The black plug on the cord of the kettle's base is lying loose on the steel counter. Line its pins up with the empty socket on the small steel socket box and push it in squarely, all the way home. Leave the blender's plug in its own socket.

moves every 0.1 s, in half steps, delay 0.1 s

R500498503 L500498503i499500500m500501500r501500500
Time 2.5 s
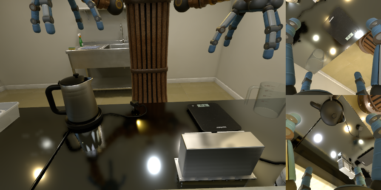C528 R436504385500600500600500502195t500390679i609500679m500609679r391500679e374447469 L588526382500600500400500497196t500610679i610500679m500390679r390500679e646469469

R499500504t500506500i494500500m500494500r506500500 L493502505500504500500t500494500i494500500m500506500r506500500
R498504506500502500500t500512500i489500500m500489500r511500500 L482508508498512499500t500488500i488500500m500511500r512500500
R495510506500504500500t500511500i489500500m500489500r511500500 L470514514498520499500t500489500i488500500m500511500r512500500
R493516508500504500500t500508500i489500500m500489500r511500500 L457520519497528497500t500491500i489500500m500511500r511500500
R491524511500506500500t500506500i496500500m500496500r504500500 L451526521497532497500t500494500i489500500m500511500r511500500
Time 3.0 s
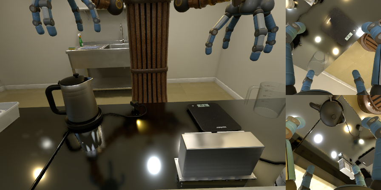C528 R435505385500600500600500501176t500402679i598500679m500598679r402500679e373448469 L583528384501600499400501509176t500598679i597500679m500402679r403500679e645470468

R488528511500508500500t500505500i496500500m500496500r504500500 L446528523497534497500t500495500i489500500m500511500r511500500e485512487
R488532511498510499500t500499500i499500500m500499500r501500500e490514505 L445526524497536497500t500494500i489500500m500511500r511500500
R488536514498510499500t500506501i480500501m500480501r520500501e488514505 L445524524497536497500t500493500i489500500m500511500r511500500
R486538517500510500500t500499500i499500500m500499500r501500500 L445524524498536499500t500492500i489500500m500511500r511500500
R483546517500512500500t500504500i495500500m500495500r505500500 L445526524500536497500t500492500i489500500m500511500r511500500
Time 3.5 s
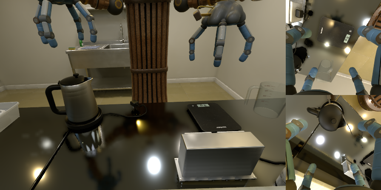C528 R432515388500600500600500492156t500409680i585500680m500585680r415500680e369451472 L568536389503600496409505542149t500587679i580500679m500419679r420500679e642472465

R483542514500512500500t500500499i507500499m500507499r493500499 L446524523498534496500t500491500i488500500m500512500r512500500
R484544515500512500500 L445524524498534496500t500491500i488500500m500512500r512500500
R486544517500512500500e490522505 L445524524498536496500t500491500i488500500m500512500r512500500
R486544517500512500500e489516509 L447522525498536496500t500491500i488500500m500512500r512500500
R486542517500512500500 L447522525498536496500t500490500i488500500m500512500r512500500
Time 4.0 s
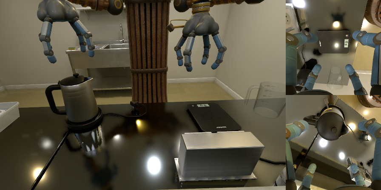C528 R427528392500600500598500480160t500410679i590500679m500590679r410500679e364458475 L552543395506600493429509570117t500573679i563500679m500437679r437500679e635476460

R485540514500512500500 L447524525498536496500t500488500i488500500m500513500r512500500
R487534512500510500500 L446522523498534496500t500488500i494500500m500506500r506500500e464508477
R490532512500508500500 L446522523501534496500t500488500i495500500m500505500r505500500e464500477
R492528512499508502500 L448522524500536494500t500491500i499500500m500501500r501500500
R492524509499506502500 L448522524500536494500t500489497i482500495m500518495r518500495
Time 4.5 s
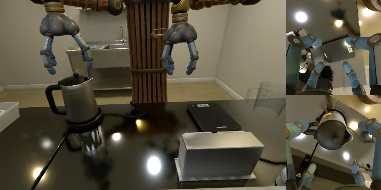C528 R423539395500600500596500471161t500410679i590500679m500590679r410500679e361463479 L537550401508599490458512590086t500555679i550500679m500449679r450500679e627477455

R493514508500504500500 L447522525500534494500t500497500i499500500m500501500r501500500
R499510507500504500500 L447526525500534494500t500494498i493500498m500507498r507500498
R502504504 L446524523500536494500t500500501i508500502m500493502r492500502e453508478
L449524522500536494500i505500501r495500501e450502478
L448526524500536494500e453508481
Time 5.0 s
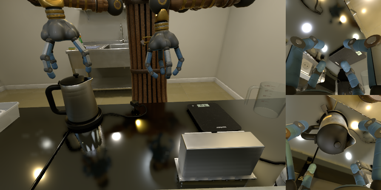C528 R421542396500600500594500467161t500410679i590500679m500590679r410500679e359466480 L522557407510599487492514599073t500548678i545500678m500455678r455500678e615479448

L448528524501536493500e446512480
L448528524501534493500e443508480
L448530521501534493500e446510483
L449532519501534493500e445510484
L449532522501534493500
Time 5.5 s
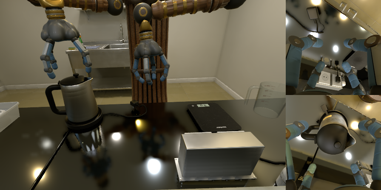C528 R421542396500600500594500467161t500410679i590500679m500590679r410500679e359466480 L507566412512598484526513596077t500549679i548500679m500452679r452500679e601480443

L449536522501536493500
L449536519501536493500
L451540521501534493500
L451542521501534493500e440518493
R502498504 L455542519501532493500e439514495
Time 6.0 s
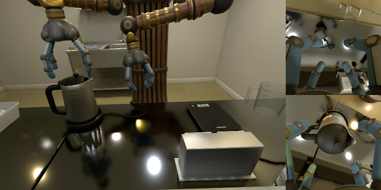C528 R422542396500600500594500467161t500410679i590500679m500590679r410500679e359466480 L492577417514597481558508581077t500549679i548500679m500452679r452500679e585484440

L460536516501528493500
L471528512501522496500
L479520509500516497500
L490512505500508497500
L496504505500504500500
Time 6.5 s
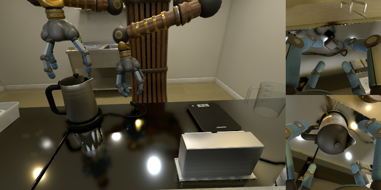C528 R421542396500600500594500467161t500410679i590500679m500590679r410500679e359465480 L483585420516596479574503567077t500549679i548500679m500452679r452500679e573488439

hold
L503498503
hold
hold
hold
R505496504 L503498505
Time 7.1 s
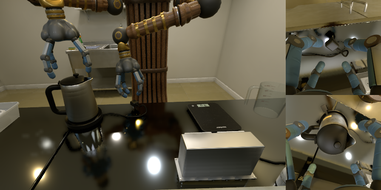C528 R421542396500600500594500467161t500410679i590500679m500590679r410500679e359465480 L482586420515596478575503566077t500549679i548500679m500452679r452500679e572488439

hold
hold
hold
R502508504t500507500i498500500m500497500r503500500 L503508500t500497500i497500500m500503500r503500500
R502520504t500509500i492500500m500492500r508500500 L505522497t500495500i496500500m500505500r504500500
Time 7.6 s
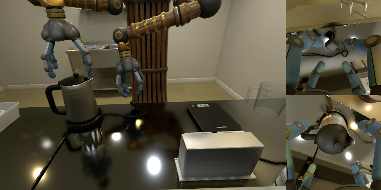C528 R422542396500600500595500467160t500410679i590500679m500590679r410500679e359465480 L483586420515596478575503566077t500549679i548500679m500452679r452500679e572488439

R502536501t500507500i496500500m500496500r504500500 L505532494500502497500i495500500m500505500r504500500
R503550500t500501500i496500500m500496500r504500500e505528491 L505534491t500495500i496500500m500505500r504500500e487518502
R503560500i496500500m500496500r504500500e505532491 L505534491500502500500t500496500i496500500m500505500r504500500e493514502
R503564500e506538490 L507530492500502500500t500496500i496500500r504500500
R502562501500500500500t500502500e505540491 L505522494498502499500t500497499i495500499m500505498r505500499e496508502
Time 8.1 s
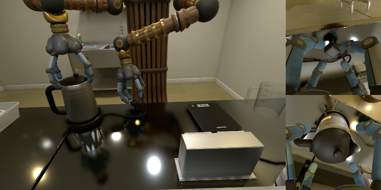C528 R422556396500600500595500467146t500417679i583500679m500583679r417500679e360471479 L484595418516596479576502565062t500541679i542500679m500459679r458500679e571492440

R502554501i495500500m500495500r505500500e507536492 L504516498t500489496i484500494m500516494r516500494e493512502
R502540501t500511500i483500500m500483500r517500500e507526492 L503508500t500499499i498500499m500503499r502500499
R504526501t500501500i498500500m500498500r502500500 Lt500494498i491500497m500509497r509500497
R503510503i505500500m500505500r495500500 L502496501500500500500t500505503i507500504m500491504r493500504
Li506500503r494500503
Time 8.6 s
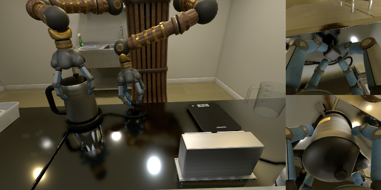C528 R422568395500600500595500467131t500422679i574500679m500573679r427500679e360479478 L484599417517596478576502565045t500534676i532500676m500469676r468500676e570494440

Lt500505502m500492503
R502498501
Rt500504500i498500500m500498500r502500500 Lt500497500i497500500m500503500r503500500
Rt500506500i496500500m500496500r504500500 Lt500495500i495500500m500505500r505500500
Lt500495500m500505500
Rt500503500i496500500m500496500r504500500 Lt500495500i495500500m500505500r505500500
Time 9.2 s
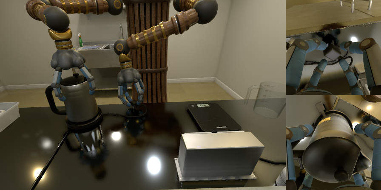C528 R422568395500600500595500467136t500423679i579500679m500579679r421500679e360479478 L484598417517596478576501565053t500536679i536500679m500464679r464500679e570494440

Ri496500500m500496500r504500500 Lt500495500i495500500m500505500r505500500
Rt500504500i495500500m500495500r505500500 Lt500495500i495500500m500505500r505500500
Rt500504500i495500500m500495500r505500500 Lt500495500i498500500m500506500r502500500
Rt500504500i495500500m500495500r505500500 Lt500495500i500500499m500506500r500500499
Rt500505500i495500500m500495500r505500500 L503500503t500495500m500506500
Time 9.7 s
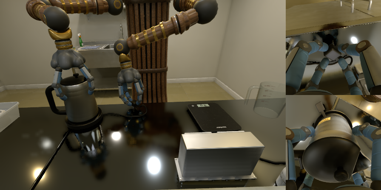C528 R422568395500600500595500467125t500428679i573500679m500572679r428500679e360479478 L484598417517596478576501565038t500528679i531500679m500471679r468500680e570494440

Rt500500499i500500499m500495500r505500500 Lt500499500m500503499
Rt500499500i501500500m500495500r500500499 Lt500487492i478500490m500521488r523500489
Rm500495500 Lt500473482i459500475m500540472r542500474
Rt500517498i477500497m500478496r523500496 Lt500463473i449500460m500551457r554500458
Rt500534492i453500487m500456486r546500487 Li450500462m500550458r555500458
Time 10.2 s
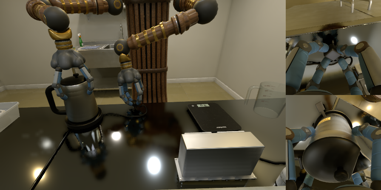C528 R422568395500600500595500467119t500428679i572500679m500567679r430500679e360479478 L484599417517596478576501565030t500524678i529500678m500475678r468500679e570494440

Rt500546486i438500476m500440474r561500476 L500496503t500465475r555500457
L500488503i451501463
Rt500544486 L502478504r555499456
L503468503
L503462503
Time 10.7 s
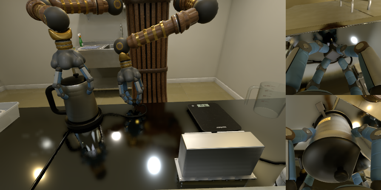C528 R422568395500600500595500467113t500432678i569501678m500565679r433501678e360479478 L484596417517596478576502565029t500524677i528500677m499476678r468500679e571493440

L500462503
L502468501e497482497
L503480503
hold
hold
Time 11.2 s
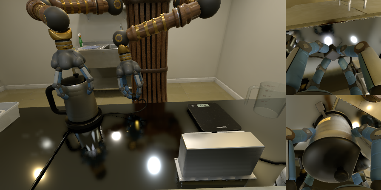C528 R422568395500600500594500467113t500432678i569501678m500565679r434501678e360479478 L484588417517596478576502565029t500524677i528500677m499476678r468500679e572488439

R502496501
L503498500
L505498497497494503500
L511496494493488505500
L518496489488482508500
L523496483485476511500
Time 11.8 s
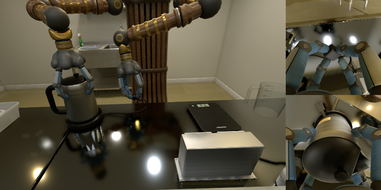C528 R422568396500600500594500467113t500432678i569501678m501565679r434501678e360479478 L485588416516596477573504568029t500524677i528500677m499476678r468500679e573489439

L524496478484474513500t499466476i452501464m500549459r555499455
L525494477483472514500e531504503
R504496498 L526496475481470516500e529506504
R507496498 L526496475483472514500
R510496498 L528498477483472514500
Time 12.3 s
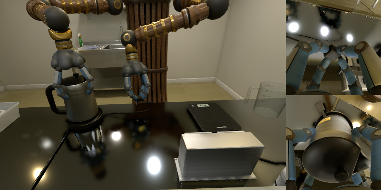C528 R422568395500600500594500467113t500432678i569501679m501565679r434501678e360479478 L491587409511593465552524582029t500524677i528500677m499476678r468500679e582490440

R513496498 L528498477483472517500
R517496496 L529500475483472517500
R521496494 L528498474483472517500e526522509
R525496492 L528498474483472517500e526518509
R525496492 L531500474484472518500e528522511
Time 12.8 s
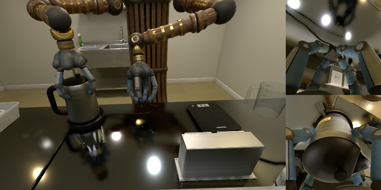C528 R425568394500600500594500467113t500432678i569501678m500565679r433501678e362480476 L497587401508588454524543587029t500524677i528500677m499476678r468500679e592496443

R528496489 L532502475484474518500
R530496489 L532500472484474518500t499466476m499549459r556499454
R533496489 L531500474484474518500t499466476i452502465
R535496487i440498477m499441475r559499476 L531502474483474520500t499466476
R535496487e526500472 L531502474483474520500t499466476e524532518
